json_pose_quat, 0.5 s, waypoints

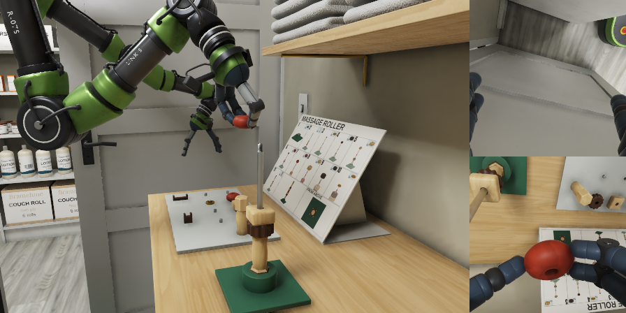R 459 -435 296, 36 9 -93, 0 100 10, 37, tips 0 -27 129, 12 27 131, -12 26 130. L 637 241 107, 0 0 -100, -100 0 0, 126, tips 0 75 145, 12 -74 147, -12 -74 147. Base. Camera 141 -995 378, 45 87 -22, 89 -46 -1
{"right": {"position": [0.459, -0.435, 0.296], "rotation": [0.185, 0.008, 0.981, 0.049], "gripper": 0.037, "thumb": [0.000, -0.027, 0.129], "index": [0.012, 0.027, 0.131], "middle": [-0.012, 0.026, 0.130]}, "left": {"position": [0.637, 0.241, 0.107], "rotation": [0.001, 0.707, -0.708, -0.001], "gripper": 0.126, "thumb": [0.000, 0.075, 0.145], "index": [0.012, -0.074, 0.147], "middle": [-0.012, -0.074, 0.147]}, "base": [0.000, 0.000, 0.000]}

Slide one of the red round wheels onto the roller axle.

{"right": {"position": [0.443, -0.520, 0.304], "rotation": [0.183, 0.003, 0.982, 0.050], "gripper": 0.022, "thumb": [0.000, -0.023, 0.127], "index": [0.012, 0.024, 0.129], "middle": [-0.012, 0.023, 0.129]}, "left": {"position": [0.636, 0.241, 0.108], "rotation": [0.001, 0.707, -0.708, 0.000]}}
